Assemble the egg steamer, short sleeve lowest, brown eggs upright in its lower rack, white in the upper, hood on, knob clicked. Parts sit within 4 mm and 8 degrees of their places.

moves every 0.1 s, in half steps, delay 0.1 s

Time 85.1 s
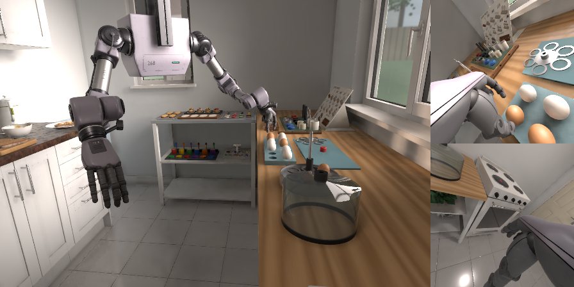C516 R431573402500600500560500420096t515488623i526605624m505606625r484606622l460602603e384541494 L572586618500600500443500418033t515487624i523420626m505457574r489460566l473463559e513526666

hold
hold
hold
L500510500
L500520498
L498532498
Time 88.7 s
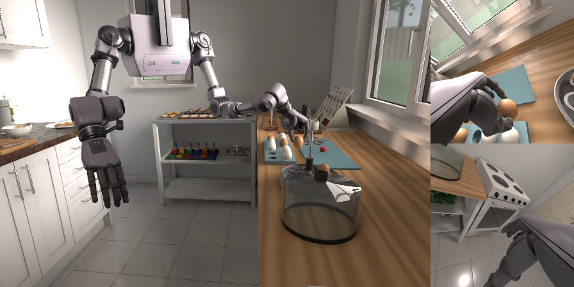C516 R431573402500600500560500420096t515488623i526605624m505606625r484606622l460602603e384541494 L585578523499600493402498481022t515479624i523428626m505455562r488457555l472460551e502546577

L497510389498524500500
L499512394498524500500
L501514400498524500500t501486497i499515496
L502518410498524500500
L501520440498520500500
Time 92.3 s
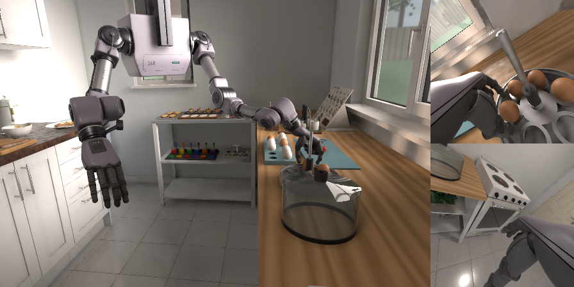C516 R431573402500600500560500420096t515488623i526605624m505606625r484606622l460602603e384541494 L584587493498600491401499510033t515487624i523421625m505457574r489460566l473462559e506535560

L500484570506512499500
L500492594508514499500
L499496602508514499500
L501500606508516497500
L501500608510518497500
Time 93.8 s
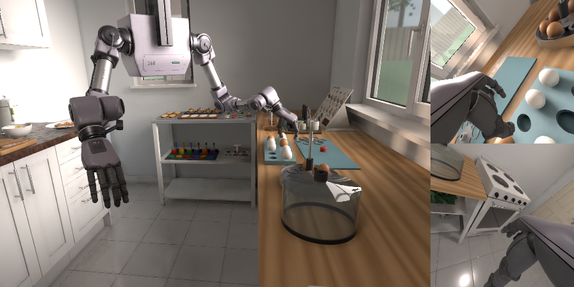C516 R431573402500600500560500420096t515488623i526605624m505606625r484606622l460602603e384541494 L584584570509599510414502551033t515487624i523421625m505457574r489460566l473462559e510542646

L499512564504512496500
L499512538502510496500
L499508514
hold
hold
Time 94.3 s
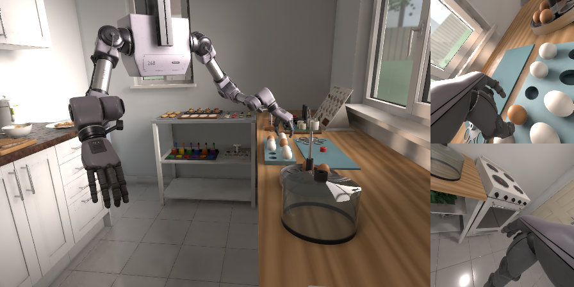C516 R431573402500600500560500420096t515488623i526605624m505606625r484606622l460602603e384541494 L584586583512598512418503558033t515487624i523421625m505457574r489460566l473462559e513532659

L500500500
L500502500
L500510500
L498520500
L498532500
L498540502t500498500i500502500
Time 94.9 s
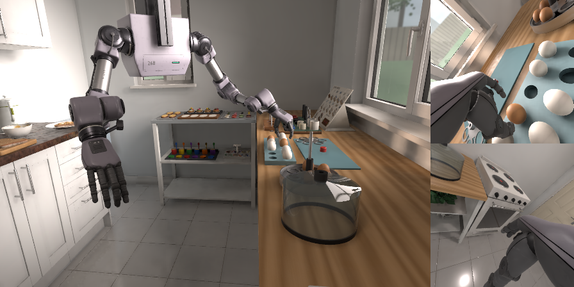C516 R431573402500600500560500420096t515488623i526605624m505606625r484606622l460602603e384541494 L584589583512598512418503558033t515487624i523421625m505457574r489460566l473462559e510535657

L500536502t500495500i499505500
L500526500t500491500i499508500
L500512500t500490500i499510500
L500504500t501497500i500503500m500500499
Lt502493499i500506499m500500497r500500498l500500498
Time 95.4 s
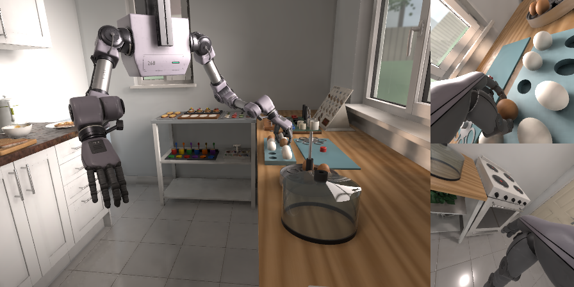C516 R431573402500600500560500420096t515488623i526605624m505606625r484606622l460602603e384541494 L583595583512598512418503558023t514481624i523428626m505457574r489460566l473462559e507538655

Lt502488498i499511497r500500497
L500498500t501487498m500500497l500500497
L500486500t501484497i499514497m500500497r500500497
L500470498500502502500m500500497r500500497l500500498
L501454494500508502500m500500497l500500498
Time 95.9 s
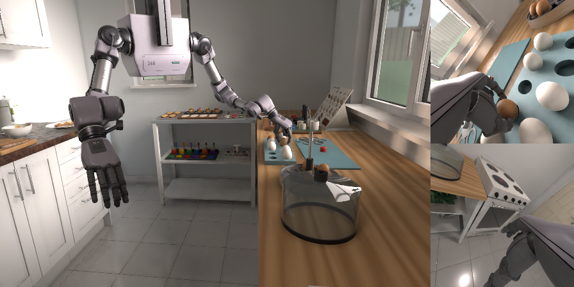C516 R431573402500600500560500420096t515488623i526605624m505606625r484606622l460602603e384541494 L583592583512599512419502558022t513480624i523429626m505457569r489460561l473462556e509536656

L501444484500514502500t503485497m500500497r500500497l500500498
L495450463498524504500
L487460443496532506500m500500497r500499497l500499498
L478472426496534506500
L471480415495536508500
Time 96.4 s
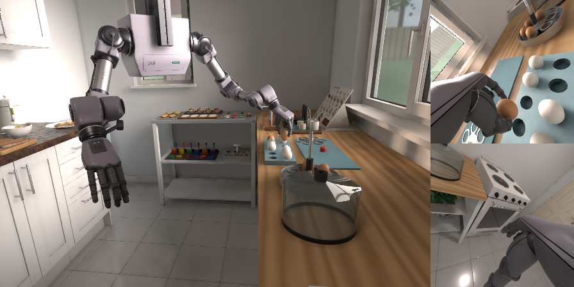C516 R431573402500600500560500420096t515488623i526605624m505606625r484606622l460602603e384541494 L581581572511599508433501575022t514479624i523428626m505457565r488459557l473461553e516533655

L462486406497536508500i499515496m500499498r500499499l500499498
L458488402497534506500
L454492402498532504500
L454492402498532504500m500499499r500499499l500499499
L456494404500530502500
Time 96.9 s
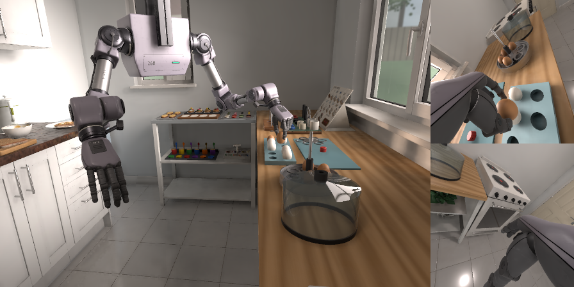C516 R431573402500600500560500420096t515488623i526605624m505606625r484606622l460602603e384541494 L570578546508600503459501591022t514479624i523429626m505455563r488458556l472460551e508549629

L456494402500530502500
L458496402500528500500
L460496400500526498500
L466498399500524496500
L471498393500524496500
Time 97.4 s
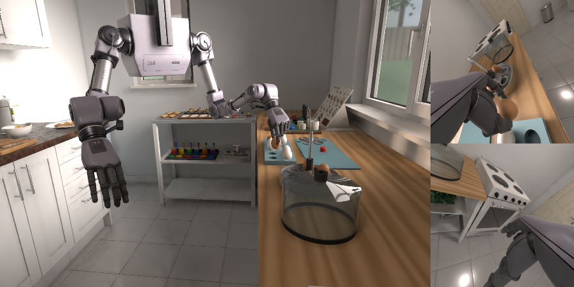C516 R431573402500600500560500420096t515488623i526605624m505606625r484606622l460602603e384541494 L559577520509600501483501599023t514479624i523429626m505455562r488457556l472460550e498553597

L479498394501522494500
L485498392501520494500
L497502395501518492500
L507504392499514490500
L521508397497508488500
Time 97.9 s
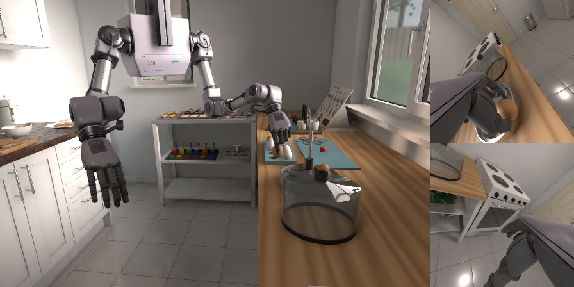C516 R431573402500600500560500420096t515488623i526605624m505606625r484606622l460602603e384541494 L557578492516599500500500600023t514479624i523429626m505455562r488457556l472460550e496545571

L530512404497502488500
L537520417499494488500t504485497
L538522435499488490500
L527522462499486492500
L515516485496486496500
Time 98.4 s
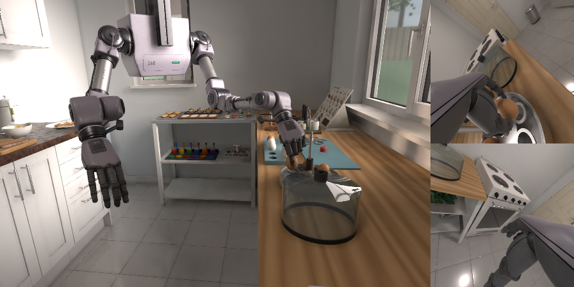C516 R431573402500600500560500420096t515488623i526605624m505606625r484606622l460602603e384541494 L565583472525597501495501600023t515480624i523429626m505455562r488457556l472460550e502534556

L506510499
L502504502
hold
hold
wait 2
L502502500
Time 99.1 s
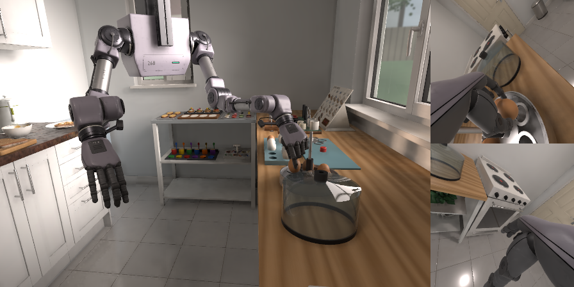C516 R431573402500600500560500420096t515488623i526605624m505606625r484606622l460602603e384541494 L566583472525597500492502600023t515480624i523429626m505455562r488457556l472460550e501534557

hold
hold
hold
L500514502
L500530504
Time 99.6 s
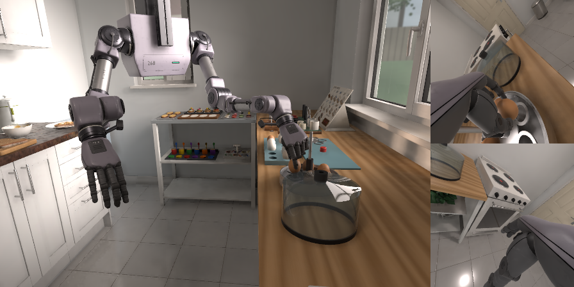C516 R431573402500600500560500420096t515488623i526605624m505606625r484606622l460602603e384541494 L566585472525597500492502600023t515480624i523429626m505455562r488457556l472460550e501534557

L500538504502498500500
L500534502t502485497
L500528500500500498500
L500520500t501489498i499511497
L500512500t501496499i500504499
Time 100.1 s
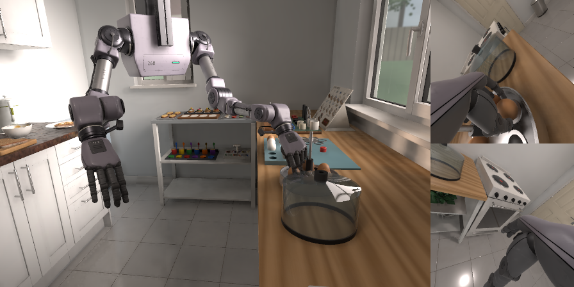C516 R431573402500600500560500420096t515488623i526605624m505606625r484606622l460602603e384541494 L566593473526597501492502600023t515480624i523428625m505455562r488457556l472460550e502534557

Lt500501500i500499500
L502504500
Lt500501500
Li500499500
Lt500503500i500497500
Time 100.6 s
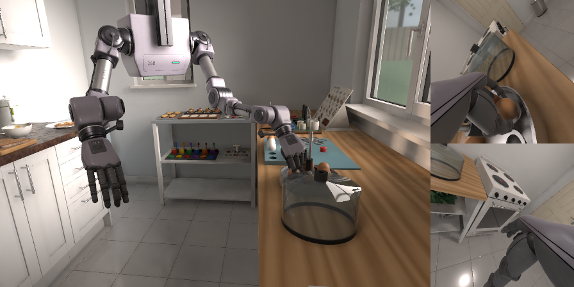C516 R431573402500600500560500420096t515488623i526605624m505606625r484606622l460602603e384541494 L566594473526597501492502600027t514482624i523426626m505455562r488457556l472460550e502534557

Lt501506500i501493500m500501503r500501503l500501503
Li501495500m500502507r500501505l501502505
Lt500503500m500501508r500501505l501502506
Lm500501507r500501506l500502505
Lt500499500m500500505r500501505l500501504
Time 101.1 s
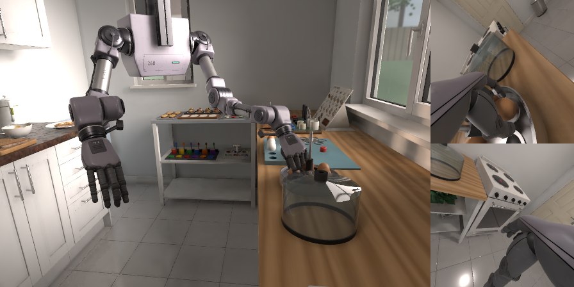C516 R431573402500600500560500420096t515488623i526605624m505606625r484606622l460602603e384541494 L566594473526597501492502600034t515488624i523420626m505457571r489459562l473462557e502534557

Lr500501504
hold
Lm500500501
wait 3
L498498500
hold
hold
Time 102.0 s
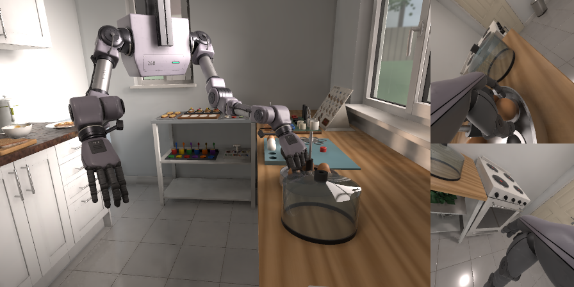C516 R431573402500600500560500420096t515488623i526605624m505606625r484606622l460602603e384541494 L566593473526597501492502600033t515487624i523420626m505457574r489460566l473463559e502534557

hold
L500484500
L500466500
L496456506500508502500
L489456515500516502500
L479462540500518502500
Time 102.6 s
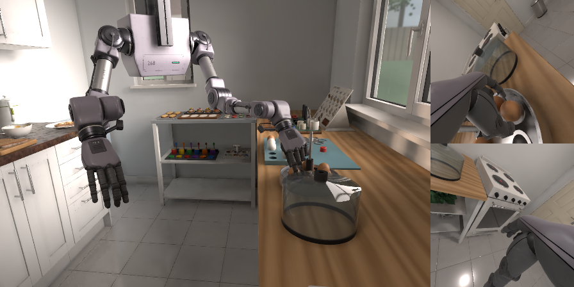C516 R431573402500600500560500420096t515488623i526605624m505606625r484606622l460602603e384541494 L565586473525597499495502600033t515487624i523420626m505457574r489460566l473463559e501536558

L470468568502516504500
L470480592501510506500
L479486605501502506500
L491492612500494504500
L498496614500490502500
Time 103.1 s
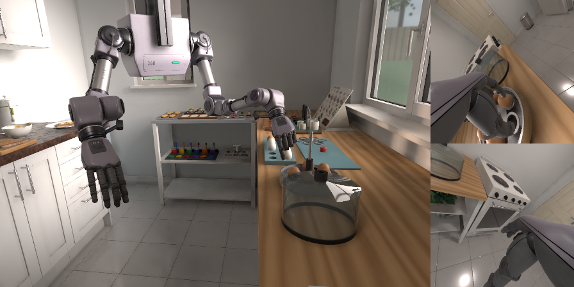C516 R431573402500600500560500420096t515488623i526605624m505606625r484606622l460602603e384541494 L559580494522598497504502600033t515487624i523420626m505457574r489460566l473463559e495548576

L506500615500486500500
L511500611502482498500
L515500612500480496500
L517500612500480496500
L518502614501478494500
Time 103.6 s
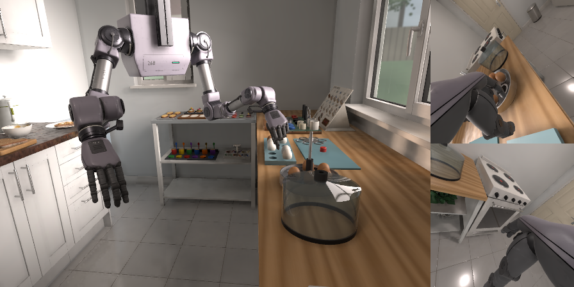C516 R431573402500600500560500420096t515488623i526605624m505606625r484606622l460602603e384541494 L561579523524597500490503599033t515487624i523420626m505457574r489460566l473463559e494555605

L521502612501476492500
L519504610501476492500
L519504612503476492500
L519506612503474490500
L517506610503472490500
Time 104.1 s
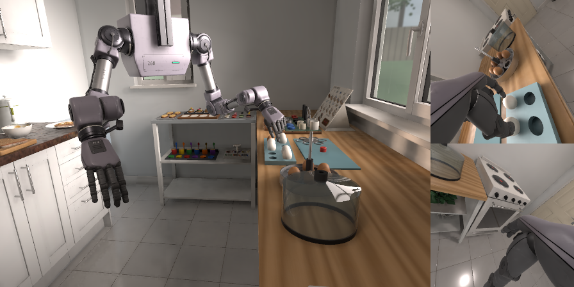C516 R431573402500600500560500420096t515488623i526605624m505606625r484606622l460602603e384541494 L567580556531595507466504594033t515487624i523420626m505457574r489460566l473463559e497549639

L515506610503472490500
L515506610503472488500
L511510609505470486500
L507512607505470486500
L501514600507470487500
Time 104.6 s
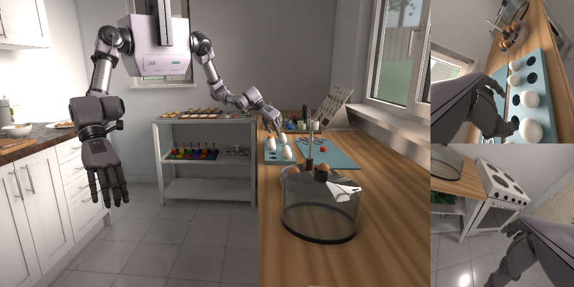C516 R431573403500600500560500420096t515488623i526605624m505606625r484606622l460602603e384541494 L570581582536591518446505584033t515487624i523420626m505457574r489460566l473463559e502530668

L500518594507470487500
L498520568507476491500
L497518540505486492500
L498510518502492496500
hold
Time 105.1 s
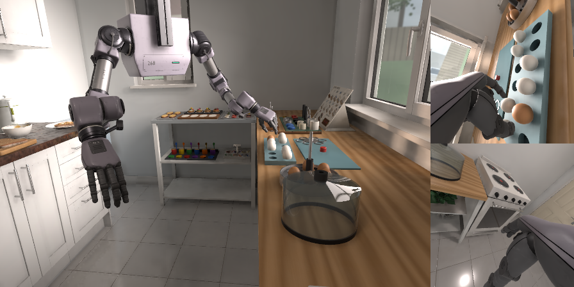C516 R431573402500600500560500420096t515488623i526605624m505606625r484606622l460602603e384541494 L570586601540587530431507572033t515487624i523420626m505457574r489460566l473463559e499523675

hold
hold
L500510500
L500520500
L500534500
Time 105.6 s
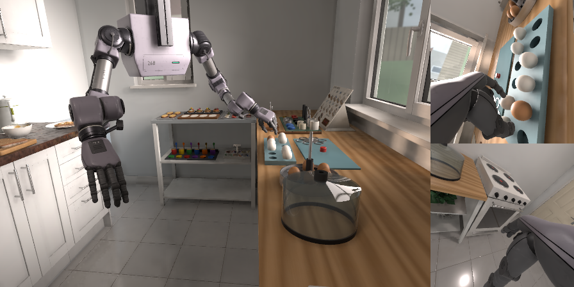C516 R431573402500600500560500420096t515488623i526605624m505606625r484606622l460602603e384541494 L570588601539587530431507572033t515487624i523420626m505457574r489460566l473463559e497525674

L500540498t500498500i500502500
L500536500t500495500i500505500
L500526500t500492500i499508500
L500514500t500490500i499510500
Lt500497500i500503500
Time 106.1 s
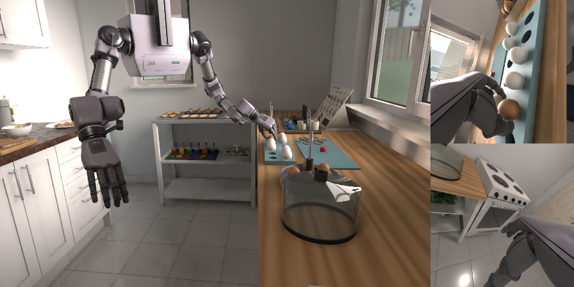C516 R431573402500600500560500420096t515488623i526605624m505606625r484606622l460602603e384541494 L570595601539587530431507572025t515481624i523427626m505457574r489460566l473463559e492531669

Lt501493499i500506498m500500498r500500498l500500499
Lt502488498i499511497m500500497r500500497l500500497
L500498500t502487497m500500497
L500482500t502485497i499513497m500500497r500500497l500500498
L502464498500502500500m500500497r500500497l500500498
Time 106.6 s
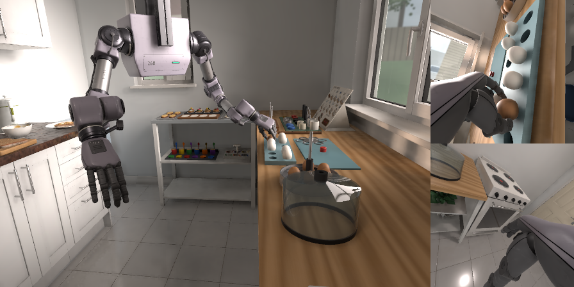C516 R431573402500600500560500420096t515488623i526605624m505606625r484606622l460602603e384541494 L570595601539587530431507572022t514480624i523428625m505457571r489460563l473463556e492530670

L503446492502510498500i499514497m500500497l500500498
L502436480502518498500m500500497r500499497l500500498
L498438454500526498500
L498446428500534500500m500500497r500499497l500499498
L498458407500538500500
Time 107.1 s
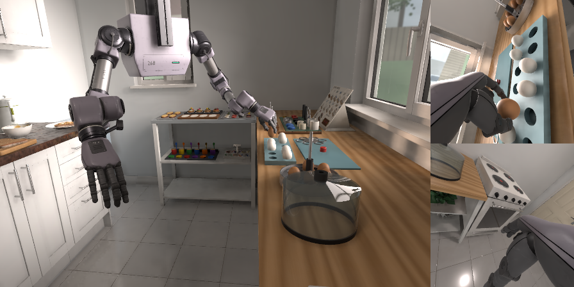C516 R431573403500600500560500420096t515488623i526605624m505606625r484606622l460602603e384541494 L570581594545586525442507581022t514480624i523428625m505457567r488459558l473463554e503522674

L499466396502540498500
L497476393500538498500m500499498r500499499l500499499
L498480387500538498500
L499484390500538498500
L499488392500536498500m500499499l500499499
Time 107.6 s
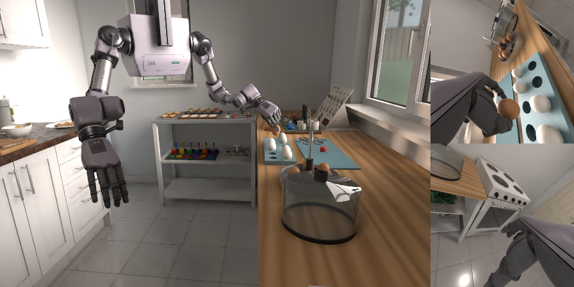C516 R431573402500600500560500420096t515488623i526605624m505606625r484606622l460602603e384541494 L570573566552585508473507596022t514480624i523428625m505456563r488458556l472461552e497544651

L499490390500538498500
L500492388500538498500
L500494388500538498500
L499496390500536500500
L500498388498538500500
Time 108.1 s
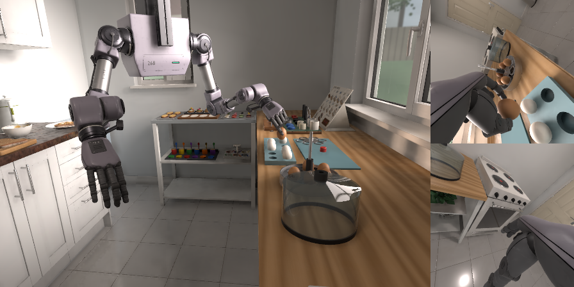C516 R431573402500600500560500420096t515488623i526605624m505606625r484606622l460602603e384541494 L569571536553584491507507600023t514480624i523428625m505455563r488458556l472460551e497554619

L501500392498536498500
L501504394498538498500
L499508392498538498500
L501514394498540498500
L501522400498540498500
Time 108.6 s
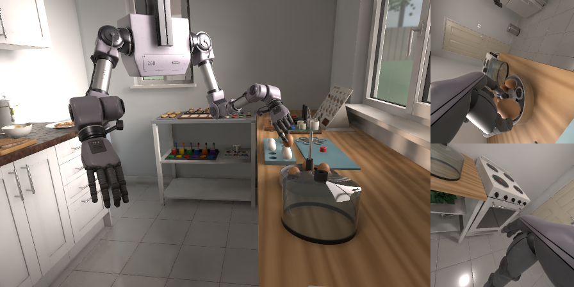C516 R431573402500600500560500420096t515488623i526605624m505606625r484606622l460602603e384541494 L569572506548583473539508592023t514480624i523428625m505455563r488458556l472460551e503551593

L501534414498538500500
L502544432500534500500
L502546458500526500500
L502538482498516500500
L500524498498508500500
